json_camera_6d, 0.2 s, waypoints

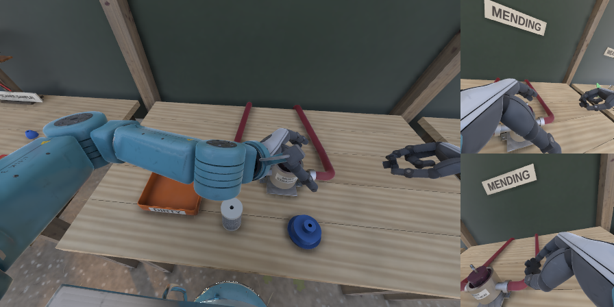R 397 23 411, -78 18 61, 32 -72 62, 17, tips 15 24 124, 15 67 126, 7 45 64. L 162 17 367, 81 43 39, -10 76 -65, 96, tips 15 12 123, 21 -105 124, 4 -107 125. Base. Camera 522, 0 -65 -76
{"right": {"position": [0.397, 0.023, 0.411], "rotation": [-0.543, -0.676, -0.498, 0.321, -0.715, 0.621], "gripper": 0.017, "thumb": [0.015, 0.024, 0.124], "index": [0.015, 0.067, 0.126], "middle": [0.007, 0.045, 0.064]}, "left": {"position": [0.162, 0.017, 0.367], "rotation": [0.571, -0.489, -0.659, -0.097, 0.757, -0.646], "gripper": 0.096, "thumb": [0.015, 0.012, 0.123], "index": [0.021, -0.105, 0.124], "middle": [0.004, -0.107, 0.125]}, "base": [0.000, 0.000, 0.000]}

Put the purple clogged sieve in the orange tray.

{"right": {"position": [0.397, 0.023, 0.411], "rotation": [-0.543, -0.676, -0.498, 0.321, -0.715, 0.621], "gripper": 0.002, "thumb": [0.015, 0.032, 0.123], "index": [0.016, 0.058, 0.124], "middle": [0.007, 0.044, 0.063]}, "left": {"position": [0.152, -0.019, 0.392], "rotation": [0.574, -0.525, -0.628, -0.015, 0.760, -0.650], "gripper": 0.096, "thumb": [0.015, 0.013, 0.123], "index": [0.021, -0.106, 0.124], "middle": [0.004, -0.107, 0.125]}, "base": [0.000, 0.000, 0.000]}
